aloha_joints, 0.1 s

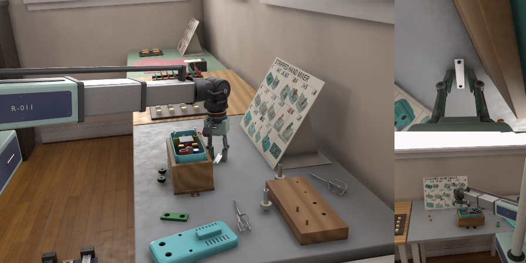R joints -30 81 150 148 0 -82 146, 702 371 16, 0 0 -100, -89 45 0, 32. Torso joints 686. Base. Camera 493 -791 562, 12 93 -36, 99 -14 -5
[-0.517, 1.422, 0.150, 0.148, -0.001, -1.423, 2.554, 0.33, 0.686, 0.000, 0.000, 0.000]

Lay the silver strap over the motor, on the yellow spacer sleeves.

[-0.517, 1.422, 0.150, 0.148, -0.001, -1.423, 2.554, 0.11, 0.686, 0.000, 0.000, 0.000]
